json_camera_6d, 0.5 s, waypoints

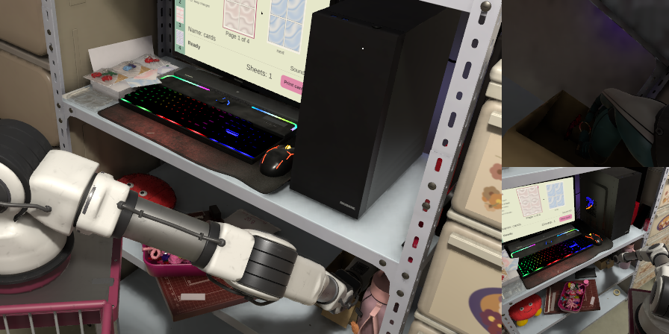R 292 287 1463, 28 49 82, 56 -78 28, 9, tips 18 30 107, 18 63 108, 6 44 64, -10 42 58. Camera 1518, 7 -84 -54
{"arm": {"position": [0.292, 0.287, 1.463], "rotation": [-0.780, -0.380, 0.497, 0.557, -0.784, 0.276], "gripper": 0.009, "thumb": [0.018, 0.030, 0.107], "index": [0.018, 0.063, 0.108], "middle": [0.006, 0.044, 0.064], "ring": [-0.010, 0.042, 0.058]}}

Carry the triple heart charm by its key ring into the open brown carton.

{"arm": {"position": [0.292, 0.296, 1.468], "rotation": [-0.780, -0.378, 0.499, 0.560, -0.777, 0.287], "gripper": 0.000, "thumb": [0.019, 0.032, 0.106], "index": [0.019, 0.058, 0.105], "middle": [0.006, 0.044, 0.064], "ring": [-0.010, 0.041, 0.058]}}
